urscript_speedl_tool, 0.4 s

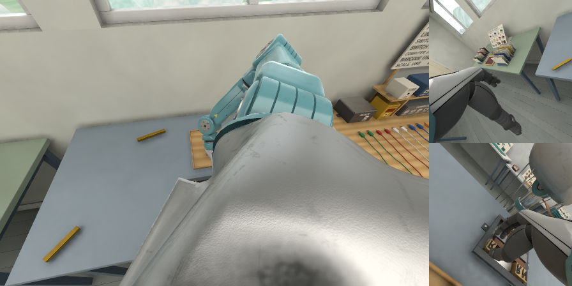R 21 623 339, 0 100 0, 21 0 -98, 34, tips 14 22 124, 24 70 125, 6 71 125. L -468 306 -235, 0 100 0, 94 0 -34, 96, tips 15 12 123, 21 -106 124, 4 -106 125. Base. Head -70 51. Camera 685, 0 77 63, 100 0 0

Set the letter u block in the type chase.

speedl(in_tool([0.023, -0.084, -0.035, 0.00, -0.02, -1.64]), a=5) # right
rq_move(159) # right
set_thumb([0.002, 0.000, 0.000]) # right
set_index([0.000, 0.000, 0.000]) # right
set_middle([0.000, 0.000, 0.000]) # right
speedl(in_tool([0.000, 0.000, 0.000, 0.00, 0.00, 0.00]), a=5) # left
rq_move(0) # left
set_thumb([0.000, 0.000, 0.000]) # left
set_index([0.000, 0.000, 0.000]) # left
set_middle([0.000, 0.000, 0.000]) # left
set_base([0.000, 0.000, 0.000])
set_head([0.00, 0.00])
